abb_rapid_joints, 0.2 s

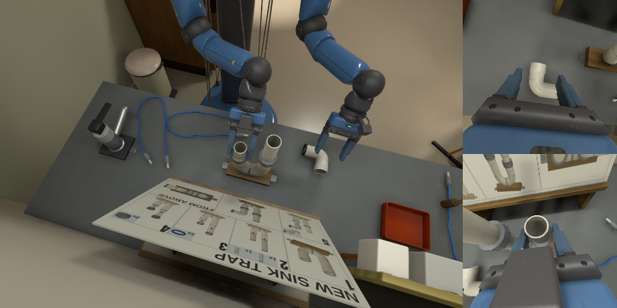R joints -33 13 100 -37 -78 46, 600 -37 148, 74 -23 -64, -29 -96 1, 49. L joints 13 9 101 21 -81 150, 592 254 87, 53 -25 -81, -34 -94 6, 69. Torso joints 732. Base. Camera 850 -79 767, -37 3 -93, 6 100 0
T_ROB_R: MoveAbsJ [-32.8,12.9,100.1,-37.2,-78.2,45.8], vmax, fine, tool0;
T_ROB_R: g_MoveTo 49.2;
T_ROB_L: MoveAbsJ [13.2,9.3,100.8,21.4,-81.5,150.0], vmax, fine, tool0;
T_ROB_L: g_MoveTo 69.2;
Set_torso [732.2];
Set_base [0.0,0.0,0.0];

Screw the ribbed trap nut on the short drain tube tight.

T_ROB_R: MoveAbsJ [-34.6,15.7,96.1,-42.3,-83.1,54.3], vmax, fine, tool0;
T_ROB_R: g_MoveTo 64.2;
T_ROB_L: MoveAbsJ [13.2,9.2,101.0,21.3,-81.5,150.1], vmax, fine, tool0;
Set_base [-0.1,0.0,0.0];
